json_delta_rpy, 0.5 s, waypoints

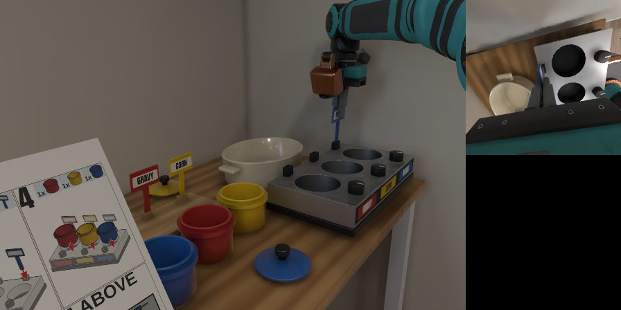R 322 -699 173, 3 -2 -100, -91 42 -4, 3. Camera 323 288 380, 27 -91 -31, -96 -27 -4

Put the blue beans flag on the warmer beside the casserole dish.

{"arm": {"position": {"x": -0.1, "y": 0.0, "z": -4.0}, "rotation": {"roll": 0.1, "pitch": 0.3, "yaw": 0.0}, "grip": 0.00}}
